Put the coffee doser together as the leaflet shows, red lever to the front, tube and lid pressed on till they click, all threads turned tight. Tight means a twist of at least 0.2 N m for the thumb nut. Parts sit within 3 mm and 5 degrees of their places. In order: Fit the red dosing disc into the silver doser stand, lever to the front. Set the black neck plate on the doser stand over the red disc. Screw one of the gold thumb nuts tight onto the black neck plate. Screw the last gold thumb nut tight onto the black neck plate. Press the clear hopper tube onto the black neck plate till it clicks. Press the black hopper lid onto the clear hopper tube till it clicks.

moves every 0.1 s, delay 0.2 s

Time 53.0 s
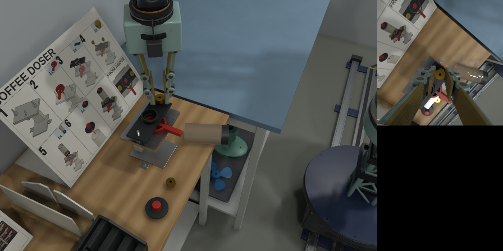C550 R481662414500600500600500508024e566497428

R500500500500542500500
R500500500500542500500
R499500500500542500500
R499500499500542500500
R499500499500541500500
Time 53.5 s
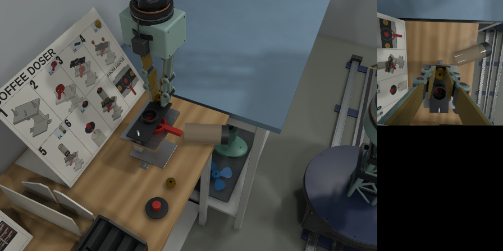C550 R481662414500600500581500442024e566497428

R499500500500541500500
R499500500500542501500
R499500500500542501500
R499500500500542500500
R499500500500542500500
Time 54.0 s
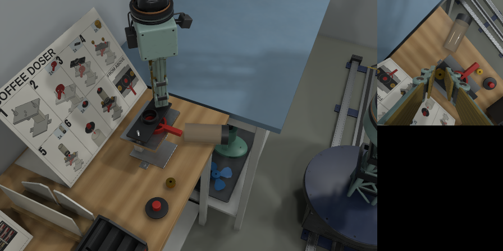C550 R481662414500600500517500401024e566497428

R499500500500542501500
R499500501500541501500
R499500501500541500500
R499500501500542500500
R499500501500542501500
